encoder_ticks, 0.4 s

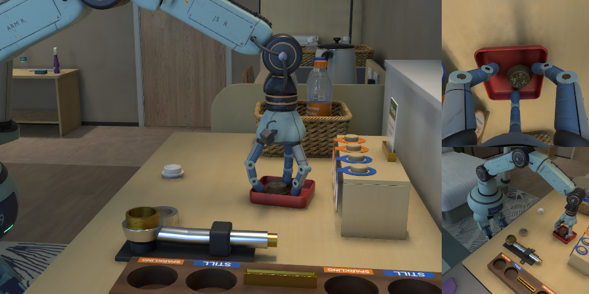R joints -14 47 62 -3 61 -133, 600 158 828, 0 0 -100, -85 53 -1, 65, tips 0 -40 146, 34 20 146, -36 20 147. Torso joints 201. Base. Camera 857 -861 1179, -34 91 -25, 94 35 -1
1885,2586,2752,2011,2738,539,65,0,-40,146,34,20,146,-36,20,147,201,0,0,2048

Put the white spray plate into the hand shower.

1884,2565,2753,2012,2757,539,63,0,-39,146,35,20,146,-34,20,147,201,0,0,2048
